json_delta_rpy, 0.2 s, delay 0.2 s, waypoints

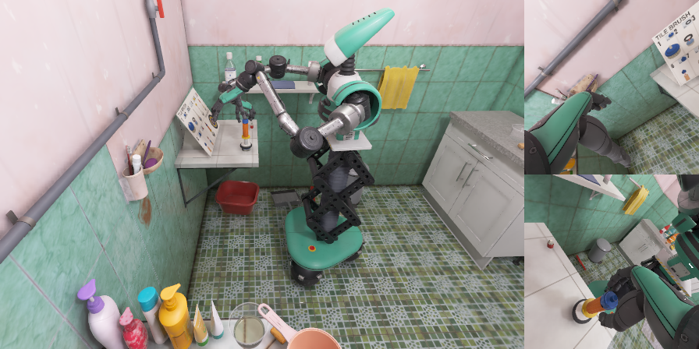R 493 -167 1014, -1 -1 -100, -91 -42 1, 50, tips 15 14 124, 24 79 125, 6 80 125, -10 40 66, -21 39 60. L 538 203 1195, 0 0 -100, -100 0 0, 96, tips 15 12 123, 21 -106 124, 4 -106 125, -13 -107 122, -28 -104 102. Base. Camera 435 1240 1660, -2 -81 -59, -100 2 1

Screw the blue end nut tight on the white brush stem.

{"right": {"position": {"x": -1.7, "y": 0.9, "z": -0.2}, "rotation": {"roll": -0.2, "pitch": -0.1, "yaw": -0.1}, "grip": 0.37, "thumb": {"thumb_x": 0.0, "thumb_y": 10.0, "thumb_z": 0.0}, "index": {"index_x": 0.0, "index_y": -10.0, "index_z": 0.0}, "middle": {"middle_x": 0.0, "middle_y": -10.0, "middle_z": 0.0}, "little": {"little_x": 0.0, "little_y": -0.4, "little_z": 0.1}}, "left": {"position": {"x": -0.7, "y": -0.1, "z": 0.4}, "rotation": {"roll": 0.0, "pitch": -0.1, "yaw": 0.0}}, "base": {"forward": -0.2, "left": -0.1, "turn_left": 0.0}}
